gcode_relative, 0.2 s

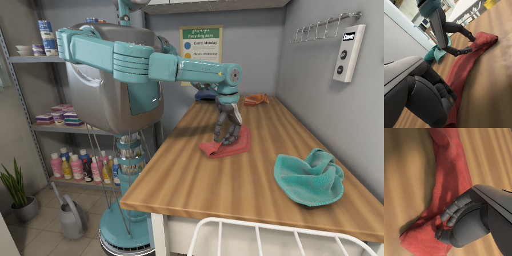R 520 -87 879, -33 -38 -87, 58 64 -50, 17, tips 15 31 124, 21 63 126, 4 63 125. L 478 96 902, 15 -15 -98, -71 67 -21, 0, tips 21 -44 80, 18 -48 125, 6 -44 75. Base. Camera 707 -697 1163, -41 84 -36, 90 43 -2

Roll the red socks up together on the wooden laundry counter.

T1 G91 G1 X0.8 Y0.8 Z0.4 A0.9 B-0.7 C0.0 S17.9
